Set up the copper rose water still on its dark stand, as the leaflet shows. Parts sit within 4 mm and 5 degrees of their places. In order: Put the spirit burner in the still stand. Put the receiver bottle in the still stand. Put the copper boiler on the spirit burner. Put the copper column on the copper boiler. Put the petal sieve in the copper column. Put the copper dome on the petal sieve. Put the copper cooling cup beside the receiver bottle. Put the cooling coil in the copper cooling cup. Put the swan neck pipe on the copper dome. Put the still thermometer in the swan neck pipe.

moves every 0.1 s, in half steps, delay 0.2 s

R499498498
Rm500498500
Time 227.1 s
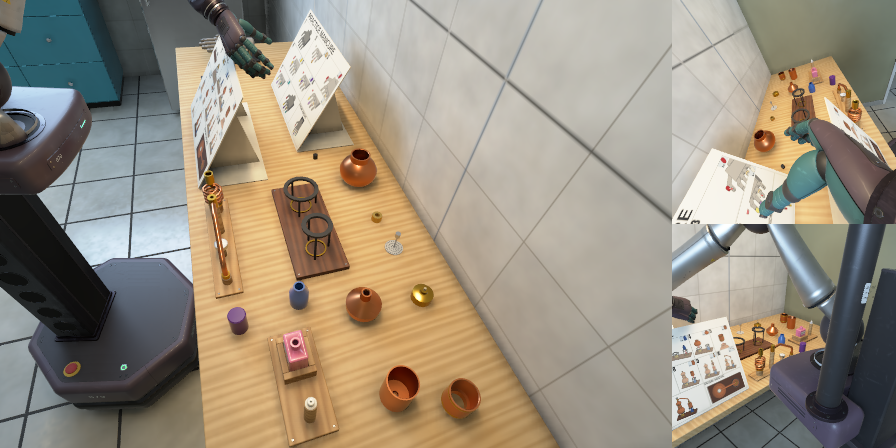C550 R463611489580558517511515402096t515488623i521606624m504606625r487607622l472604602e379527448

Ri498500500m500481499r500489501l500498501
Ri496500500m500456485r500458494l502476507
R496498497i495500500m502446462r502437467l506446496
Rm502460457r503451448l507440468
Ri498500500m502484470l505463455
Rl501490466
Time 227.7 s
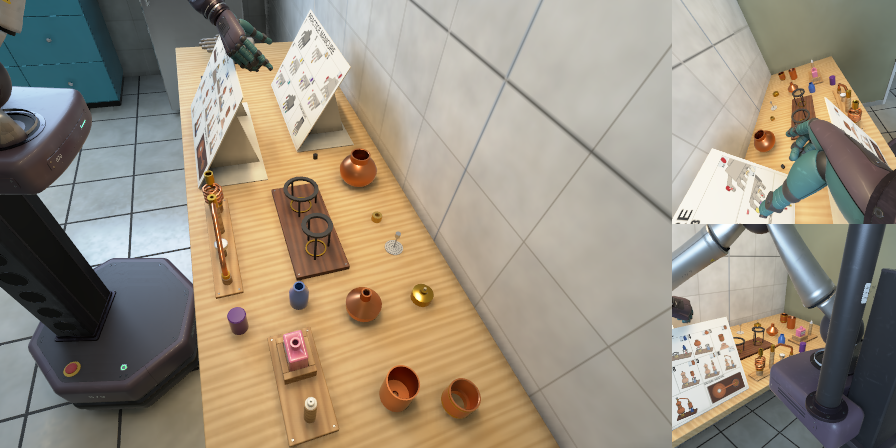C550 R463611489580558517511514402076t515488623i517605624m505552598r489549601l476561605e379527448

Rm500499494l500500486
Rm500500496r500500498l500502495
Rm500500497r500501496l500501497 B501497500
B504490500
B508480500
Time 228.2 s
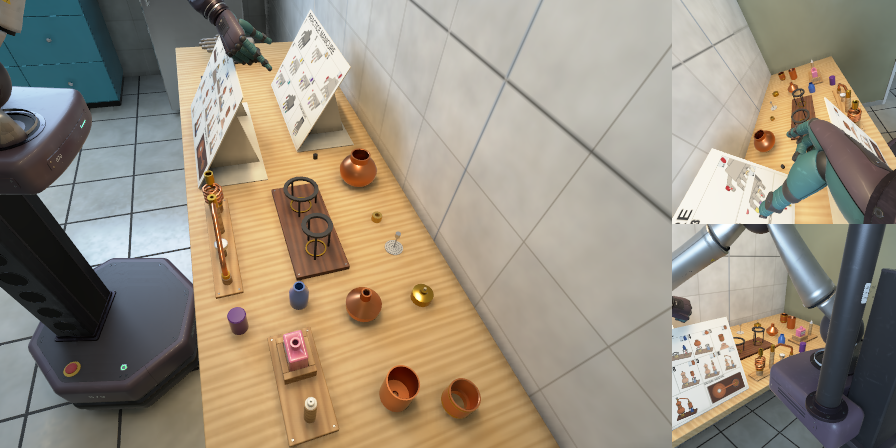C550 R463611489580558517511514402072t515488623i515606624m506544575r490540570l479539561e379527448

R501498493r500500499 B512470500
B515461500
B518453500
B520446501
B522441501
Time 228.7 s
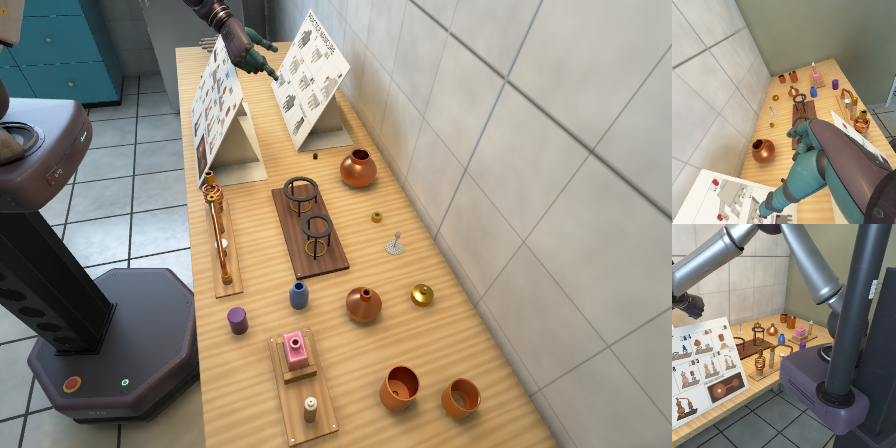C550 R469611475580558517511514402072t515488623i515606624m506544575r490541566l478539560e384527436

B524438500
B525436500
B525436501
B524437501
B523440500
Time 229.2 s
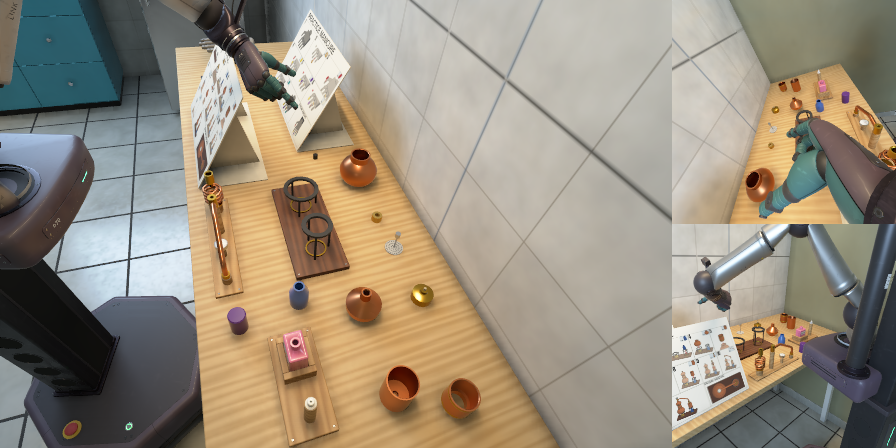C550 R484611443579558518511514402072t515488623i515606624m506544575r490541566l478539560e398527406

B521444500
B519450500
B516458500
B513466500
B509475500
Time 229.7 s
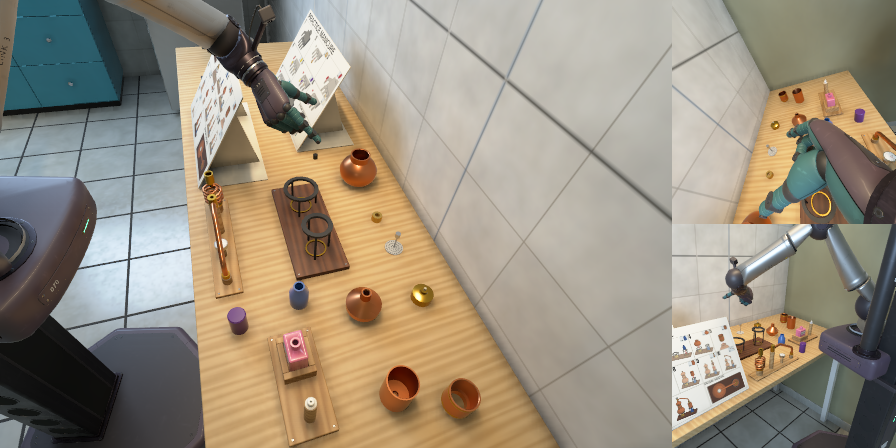C550 R497611414579558518511515402072t515488623i515606624m506544575r490541566l478539560e412527376

B506485501
hold
hold
hold
hold
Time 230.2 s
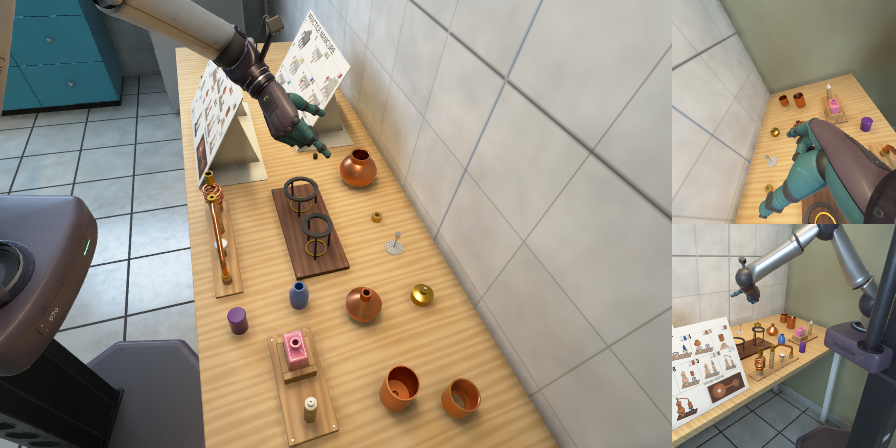C550 R500611406579558518512515402072t515488623i515606624m506544575r490541566l478539560e417527365

hold
hold
R504502496500498500500
R520510490498496501500
R543522479495494503500e533514495
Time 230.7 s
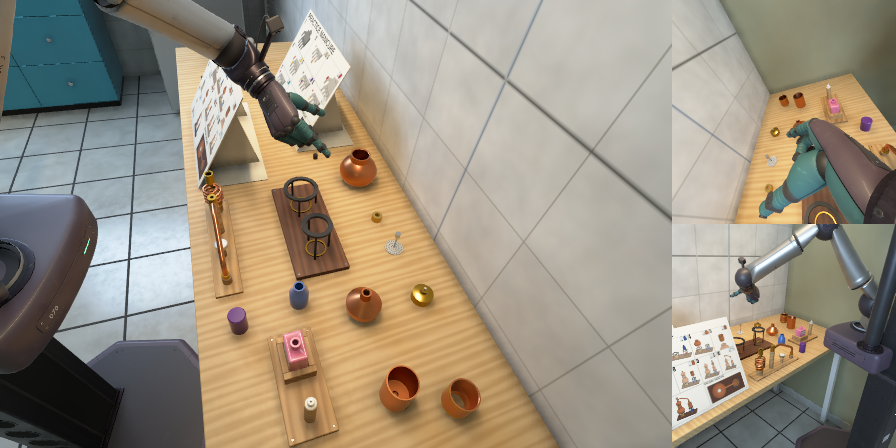C550 R500611406579558518511514402072t515488623i515606624m506544575r490541566l478539560e417527365

R567534465491490504500e552522488
R589546449488488508500e568528480
R608560433487484509500e581536469
R619572416486482512500e591542459
R625582400485478514500e598546445
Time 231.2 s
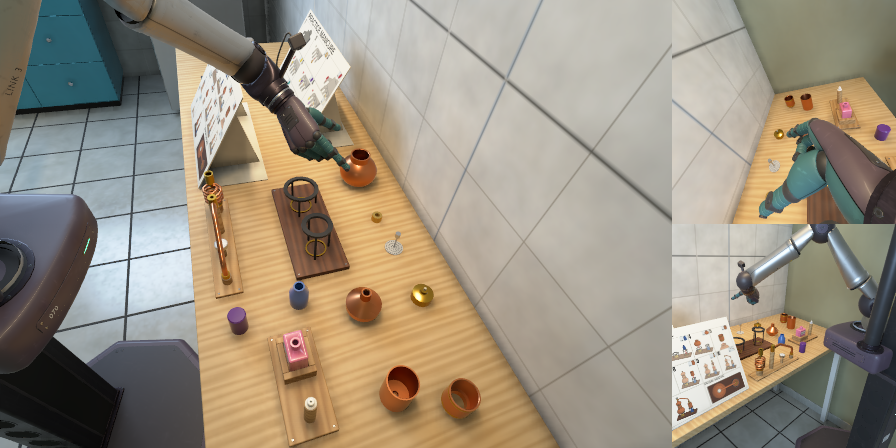C550 R512617400577561519516510402072t515488623i515606624m506544575r490541566l478539560e423530363

R624588385484476517500e601550430
R619594374484476517500e600552417
R606596367487476518500e595554408
R592594365488476517500e585554402
R578588368490478516500e573550399
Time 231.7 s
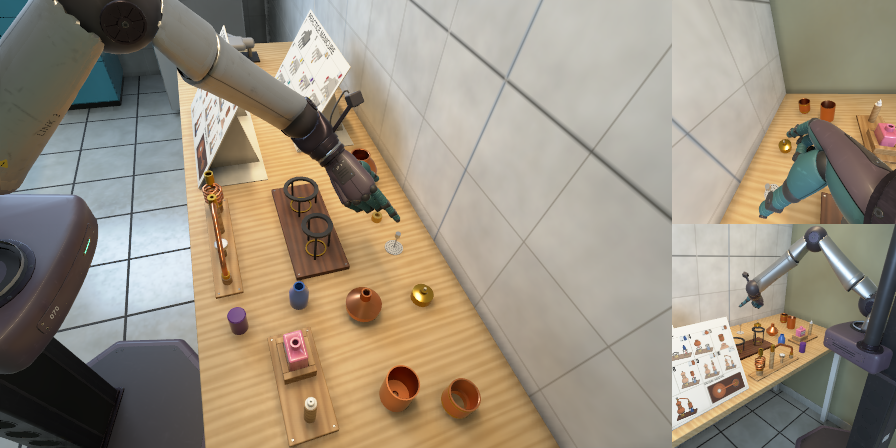C550 R536635381567571522530501405072t515488623i515606624m506544575r490541566l478539560e442539352

R561578376492480515500e559548404
R546568390495484513500e547542414
R532554411496486511500e533534428
R520538432497490508500e524526446
R510522457
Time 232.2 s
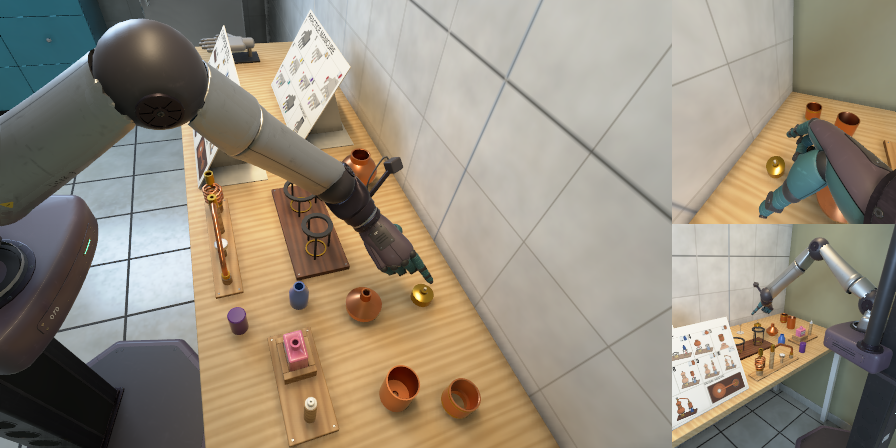C550 R550652357555579526543500410072t515488623i515606624m506544575r490541566l478539560e457549334

R505510478
hold
R500500496
hold
hold
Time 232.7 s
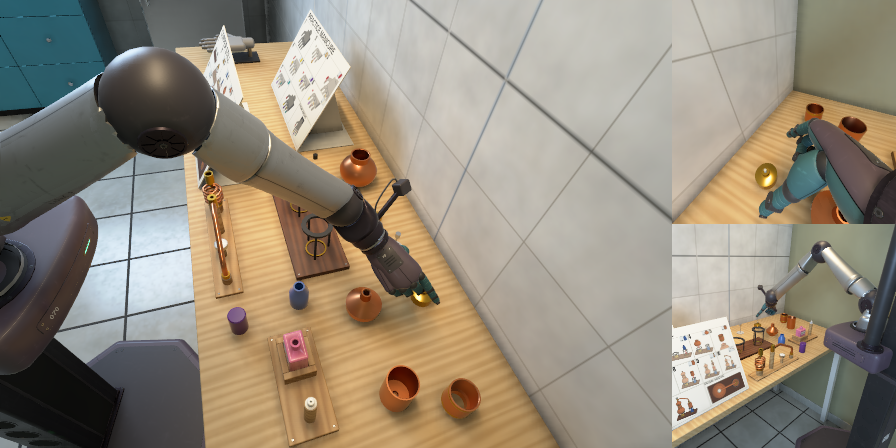C550 R552656350552581527546500411072t515488623i515606624m506544575r490541566l478539560e460552327

hold
hold
R496496497
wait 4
R497520499t500509502i500491502
R497542499502498499500t500512501i500489501
R497556499t500513501i500486501
